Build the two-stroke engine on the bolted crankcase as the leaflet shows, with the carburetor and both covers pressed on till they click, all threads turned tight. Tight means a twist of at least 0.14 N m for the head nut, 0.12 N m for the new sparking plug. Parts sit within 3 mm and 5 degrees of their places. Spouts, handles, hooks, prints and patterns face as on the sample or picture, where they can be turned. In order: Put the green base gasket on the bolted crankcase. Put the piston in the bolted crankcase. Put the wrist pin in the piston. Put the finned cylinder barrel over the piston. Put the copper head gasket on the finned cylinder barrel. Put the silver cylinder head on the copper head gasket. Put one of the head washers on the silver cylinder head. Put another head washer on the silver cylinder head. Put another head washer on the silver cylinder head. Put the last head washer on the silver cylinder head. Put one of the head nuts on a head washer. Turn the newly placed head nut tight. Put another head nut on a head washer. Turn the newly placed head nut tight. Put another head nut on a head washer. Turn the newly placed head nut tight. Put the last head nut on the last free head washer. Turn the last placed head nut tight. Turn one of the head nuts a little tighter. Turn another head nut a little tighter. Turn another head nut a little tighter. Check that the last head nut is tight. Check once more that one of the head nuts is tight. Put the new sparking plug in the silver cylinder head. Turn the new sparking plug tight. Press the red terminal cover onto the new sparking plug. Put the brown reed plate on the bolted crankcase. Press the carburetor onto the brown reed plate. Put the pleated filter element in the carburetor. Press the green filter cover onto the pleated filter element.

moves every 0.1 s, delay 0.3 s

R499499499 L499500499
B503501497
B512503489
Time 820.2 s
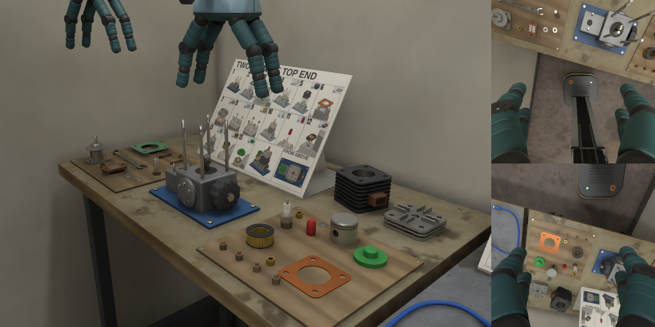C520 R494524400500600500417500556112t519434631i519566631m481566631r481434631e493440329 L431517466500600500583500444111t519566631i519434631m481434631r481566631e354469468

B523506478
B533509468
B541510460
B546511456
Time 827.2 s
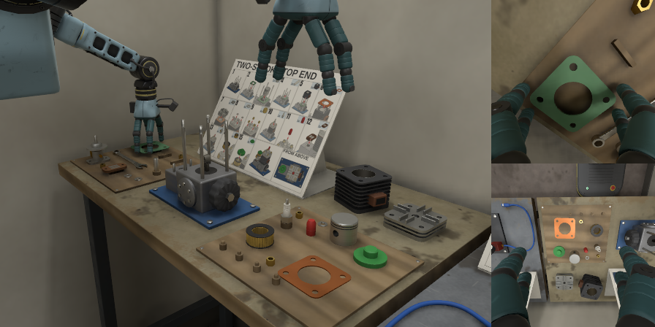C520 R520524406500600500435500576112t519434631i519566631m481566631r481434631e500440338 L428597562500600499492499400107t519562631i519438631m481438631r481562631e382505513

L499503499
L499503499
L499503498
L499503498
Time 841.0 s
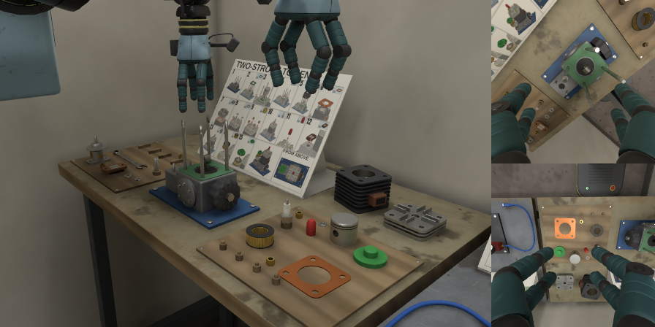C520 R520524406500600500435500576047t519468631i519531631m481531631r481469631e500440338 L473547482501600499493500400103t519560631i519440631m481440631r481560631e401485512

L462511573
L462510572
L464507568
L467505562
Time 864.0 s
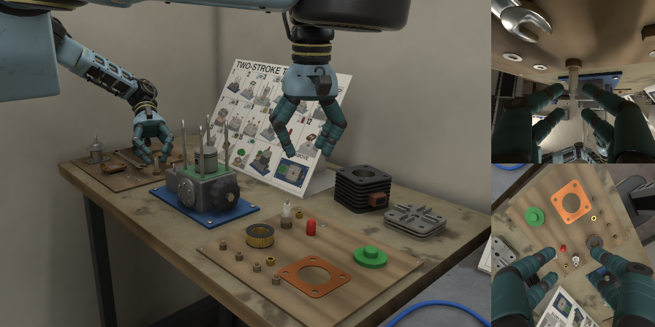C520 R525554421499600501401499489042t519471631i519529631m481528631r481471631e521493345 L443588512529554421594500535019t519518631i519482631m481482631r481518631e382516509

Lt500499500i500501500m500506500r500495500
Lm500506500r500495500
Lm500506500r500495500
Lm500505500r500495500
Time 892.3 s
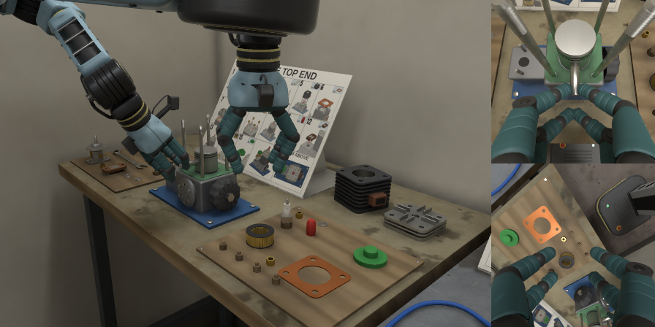C520 R504554403499600501401499489042t519471631i519529631m481528631r481471631e500492327 L464578459541584535565500424005t519513630i519491630m481496631r481506631e393495487

L504500505
L504500504
L504499504
L504499505
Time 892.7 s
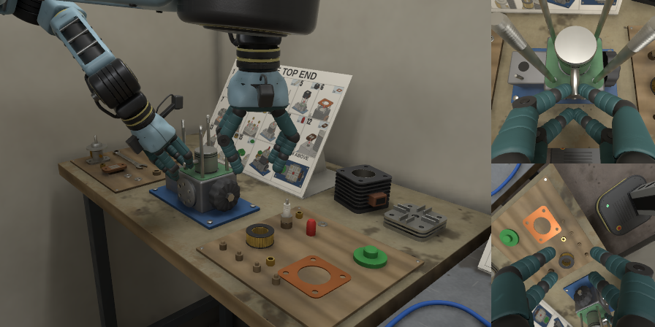C520 R504554403499600501401499489042t519471631i519529631m481528631r481471631e500492327 L466578461541584535565500424005t519513630i519491630m481496631r481506631e393495487

L504499505
L503499504
L502499502
hold
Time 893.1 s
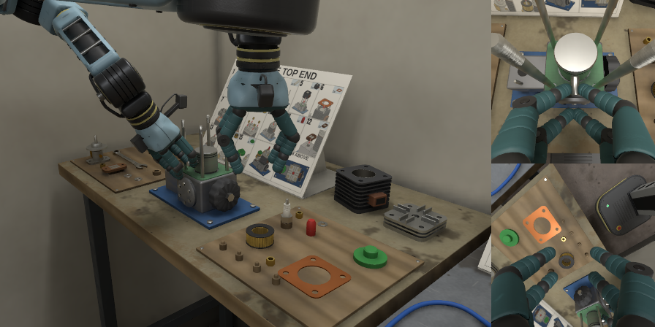C520 R504554403499600501401499489042t519471631i519529631m481528631r481471631e500492327 L468578462541584535565500424005t519513630i519491630m481496631r481506631e394495486

hold
hold
hold
hold
L498500500
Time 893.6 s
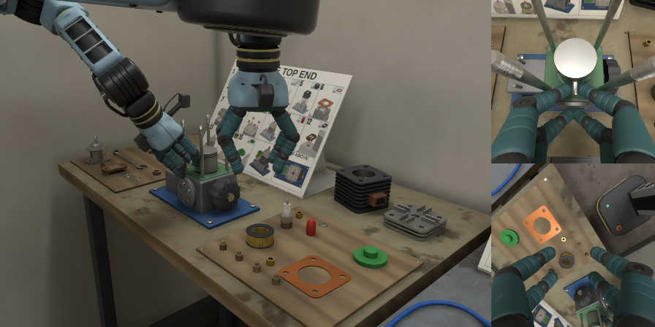C520 R504554403499600501401499489042t519471631i519529631m481528631r481471631e500492327 L469578463541584535565500424005t519513630i519491630m481496631r481506631e394495486

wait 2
Lt500494498i500511495m500511494r500489495
Lt499500500i500500501m500501500r500501500
Lt500502500i500498500m500498500r500502500
Lt500504500i500496500m500496500r500504500
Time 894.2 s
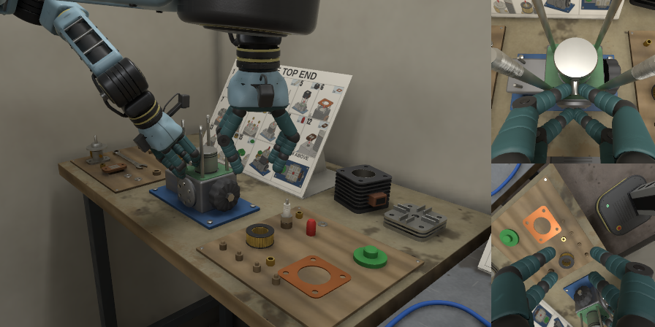C520 R504554403499600501401499489042t519471631i519529631m481528631r481471631e500492327 L469578463541584535565500424005t519513630i519491630m481496631r481506631e394495486

Li500497499
hold
hold
Li500497500
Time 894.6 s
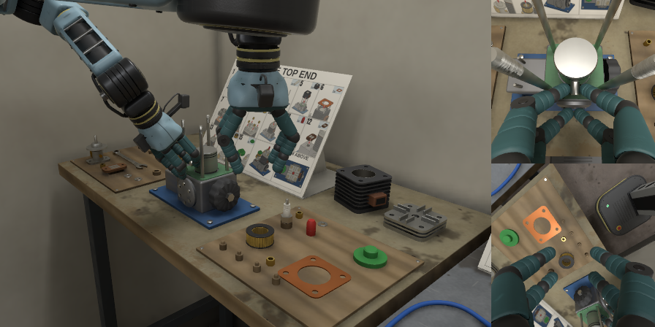C520 R504554403499600501401499489042t519471631i519529631m481528631r481471631e500492327 L469578463541584535565500424011t519516630i519489630m481492631r481509631e394495486

L498500500
L496500498t500502500i500497501
L494500496i500497501
L492500493t500499500m500497500r500502500
L491500492t500497501m500493500r500505500
L491500492t500498501i500499501m500493500r500505500
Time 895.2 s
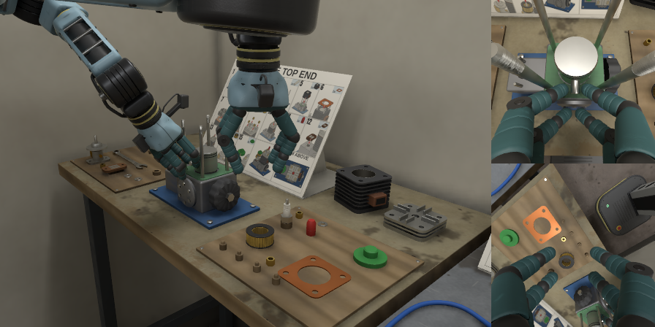C520 R504554403499600501401499489042t519471631i519529631m481528631r481471631e500492327 L468578463541584535565500424015t519518630i519486630m481491631r481511631e394495486

L493500494i500499501r500504500
hold
Li500499500
hold
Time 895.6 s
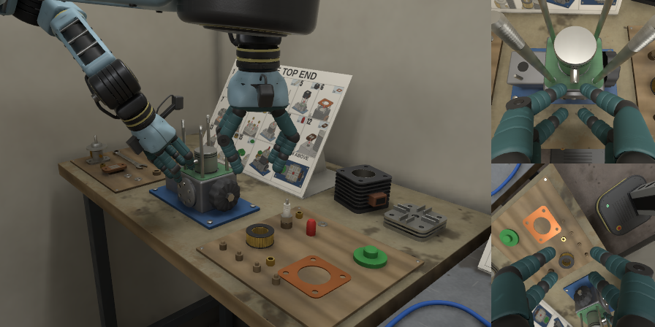C520 R504554403499600501401499489042t519471631i519529631m481528631r481471631e500492327 L466579460541584535565500424015t519516631i519484631m481485631r481515631e393496487

L499499500
hold
Lt500496500i500505500m500505500r500495500
hold
Lt500496500m500505500r500495500
Lt500496500i500505500m500505500r500495500
Lt500496500i500505500m500505500r500495500
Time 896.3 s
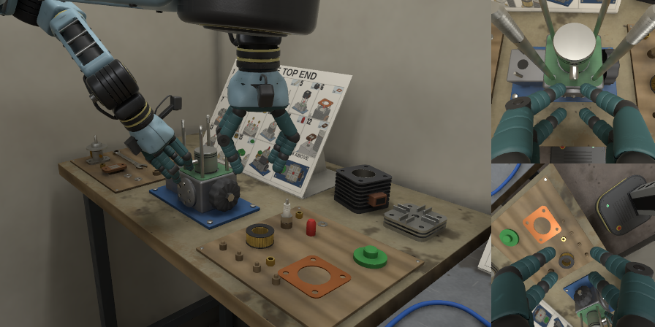C520 R504554403499600501401499489042t519471631i519529631m481528631r481471631e500492327 L465579460541584535565500424015t519515631i519484631m481484631r481515631e393496487

Lt500495500i500505500m500505500r500495500
Lt500495500i500505500m500505500r500495500
Lt500497500i500502500m500502500r500498500
Lt500495498i500509496m500510496r500491496
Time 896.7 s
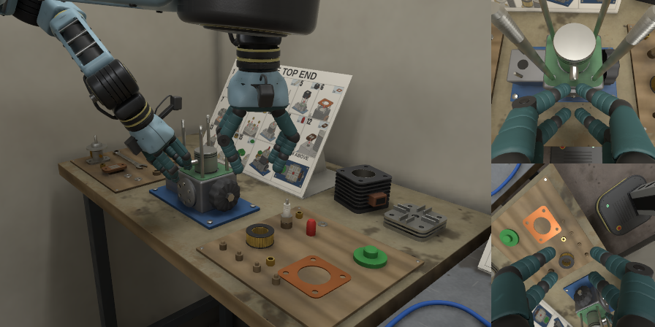C520 R504554403499600501401499489042t519471631i519529631m481528631r481471631e500492327 L465579460541584535565500424003t519510631i519490631m481491631r481509631e393496487

Lt500493496i500512494m500513494r500488494
Li500512494m500513494r500487494
Lt500497499i500505498m500506498r500494498
hold
Lt500498499m500505497
Lm500505497r500495497
Li500504498
L500499501
L501499502t500498499r500495498
L503499503m500505498
